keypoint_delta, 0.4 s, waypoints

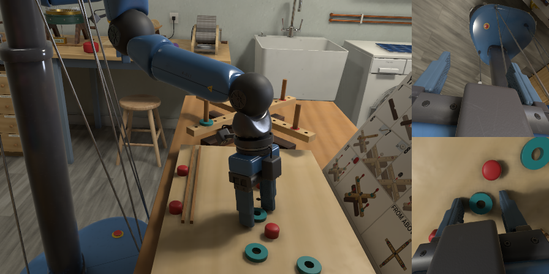R 111 397 534, 13 98 -12, -67 0 -74, 60. L -284 262 1225, 0 100 0, 39 0 -92, 94. Base. Camera 438, 1 42 91, 100 -3 0

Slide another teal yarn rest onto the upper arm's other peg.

R499500500474499471528500530 L500500500 B500499500
